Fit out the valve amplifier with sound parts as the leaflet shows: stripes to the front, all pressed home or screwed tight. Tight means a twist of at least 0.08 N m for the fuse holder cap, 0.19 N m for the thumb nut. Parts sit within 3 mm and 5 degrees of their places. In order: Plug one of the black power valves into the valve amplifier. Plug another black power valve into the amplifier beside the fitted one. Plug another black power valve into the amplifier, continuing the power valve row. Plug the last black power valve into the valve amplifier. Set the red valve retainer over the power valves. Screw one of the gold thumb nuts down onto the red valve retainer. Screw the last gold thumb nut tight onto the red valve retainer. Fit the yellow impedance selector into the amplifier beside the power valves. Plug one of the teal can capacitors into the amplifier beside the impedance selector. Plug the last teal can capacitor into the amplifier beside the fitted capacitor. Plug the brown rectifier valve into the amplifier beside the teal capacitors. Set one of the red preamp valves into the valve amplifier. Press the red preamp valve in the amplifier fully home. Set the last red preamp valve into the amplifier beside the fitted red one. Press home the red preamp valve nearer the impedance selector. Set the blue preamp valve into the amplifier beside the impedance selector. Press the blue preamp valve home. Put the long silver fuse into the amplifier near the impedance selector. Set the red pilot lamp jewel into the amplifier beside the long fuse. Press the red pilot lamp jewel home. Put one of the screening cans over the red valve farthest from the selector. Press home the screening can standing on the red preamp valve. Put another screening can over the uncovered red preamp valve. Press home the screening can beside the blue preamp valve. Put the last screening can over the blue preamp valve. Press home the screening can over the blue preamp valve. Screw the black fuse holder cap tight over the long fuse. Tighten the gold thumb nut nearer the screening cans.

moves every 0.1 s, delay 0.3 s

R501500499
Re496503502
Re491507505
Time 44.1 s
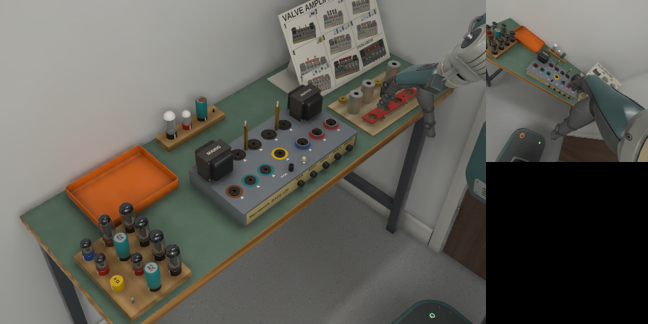C544 R579678469499600499434500575096t515488623i521606624m504606625r487607622l472604602e637626522

hold
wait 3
B500502501
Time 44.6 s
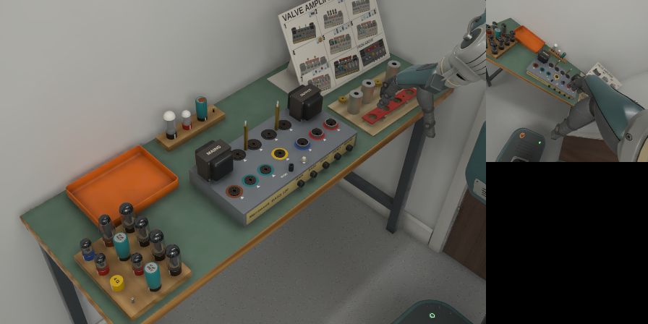C544 R579678469499600499434500576096t515488623i521606624m504606625r487607622l472604602e635628523

B499507504
B498515508
B497524512
B496532516
B495538520
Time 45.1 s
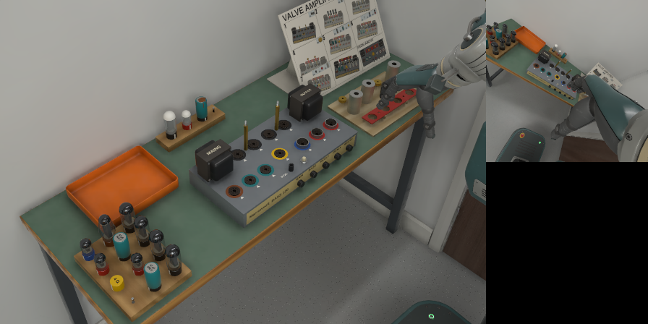C544 R578678468499600499434500575096t515488623i521606624m504606625r487607622l472604602e634628522

B494544523
B494549525
B493553528
B492557530
B492559531
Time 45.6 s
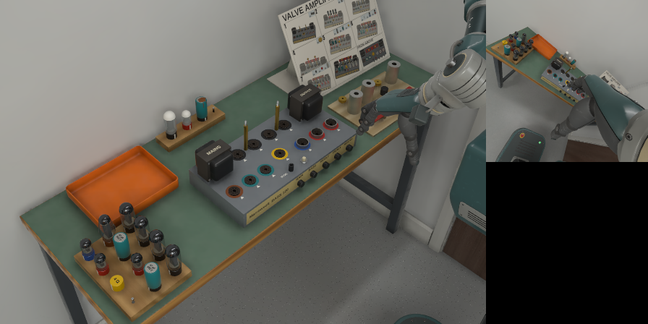C544 R565678447499600499429500570096t515488623i521606624m504606625r487607622l472604602e619628507

B492561531
B491561532
B491560532
B492558531
B493556529
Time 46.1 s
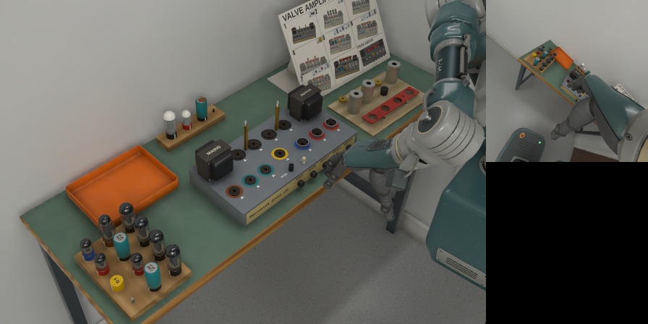C544 R547678412499600499421500562096t515488623i521606624m504606625r487607622l472604602e594628479

B493552527
B494547525
B495541522
B496535518
B496528514
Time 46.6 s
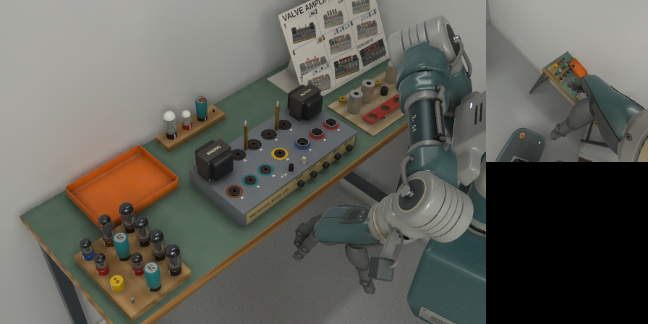C544 R534679376500600499415500552096t515488623i521606624m504606625r487607622l472604602e573628447

B497521511
B498513507
hold
hold
hold
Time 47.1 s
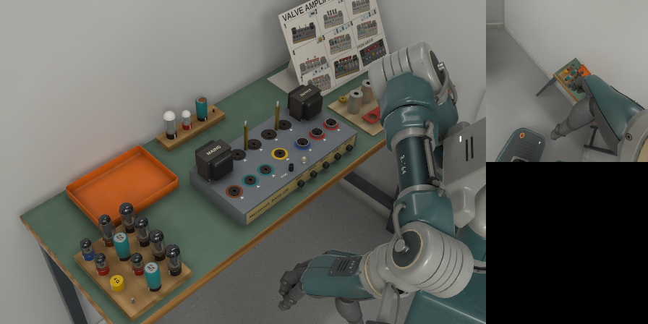C544 R529679357500600499412500547096t515488623i521606624m504606625r487607622l472604602e563628429

B500501500
Ri501500500r500492501l500499501
Ri502500500m501500500r500462496l502480507
Rm502500500r502437471l505448498
Ri502500500m502500500r502446450l507437471
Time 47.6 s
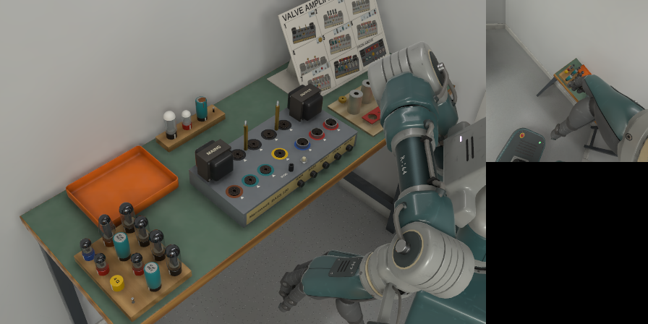C544 R529678357500600499412500547096t515488623i521606624m504606625r487607622l472604602e562628427

Rr502473451l505458452
Rr501495472
Rl500500482
hold
R500497501500501500500t500505501i500492501m500494500r500500498l501500498e504497501
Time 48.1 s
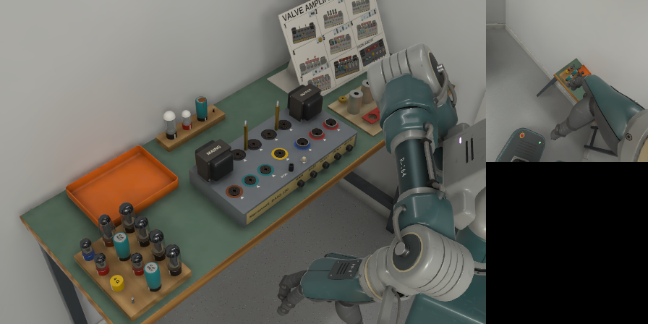C544 R529678356500600499412500547096t515488623i524605624m506606625r489540572l479538570e562628427

R497493505500502500500t500511501i500486501m500489500r500500499e512493502
R490494514500504500500t500511501i500486501m500488500e519489505
R482501526500508500500t500513500i500489500m500488500e523487508
R475510536500511500500t500513500i500489500m500488500e517491511
R472517540500512500500t500513500i500489500m500488500e501501516
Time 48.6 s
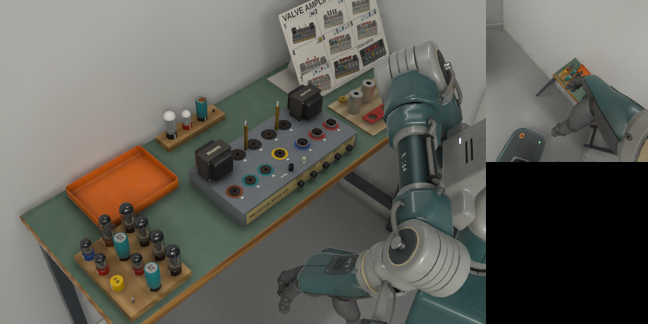C544 R528677357500600499413500549091t515493624i524597626m506601625r490540566l479539560e564626427

R471521540500512501500t500502500i500501500m500499500e487510520
R471524539501511501500t501516499i499494499m500493499r500500498l500501498e484512520
R471525538501511500500t500501500i500497500m500498500r500501500l500500499e480516521
R473525537500512500500t500503500i500496500m500495500e475522524
R473526537500512501500t500510499i500494500m500494500r500501500e476524524
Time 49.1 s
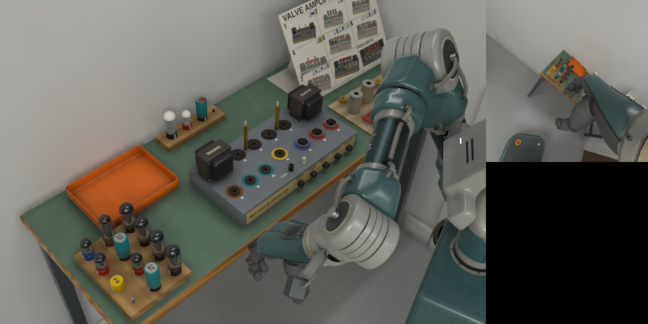C544 R512684377499600499425500566059t515510624i524583626m506585625r490540566l479539560e568625435

R473527538501512501500t499500500i500500499m500498500r500500501l500500501
R473528537501511500500t500498500i500501500r500499500
R473528536501511500500
R473528536500511501500t500497500e484522515
R473528536500511501500
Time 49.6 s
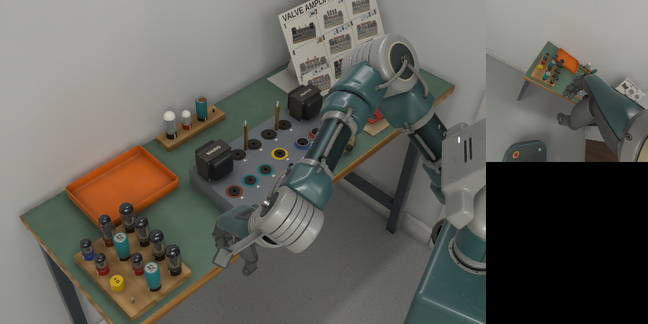C544 R496699398500600499441500581043t515520624i523576625m506578625r490541566l479539560e556635446

R473529536500511500500
R474529536501511500500
R474530535501511501500
R473530535501511501500e486522504
R473530535500511501500e485524502
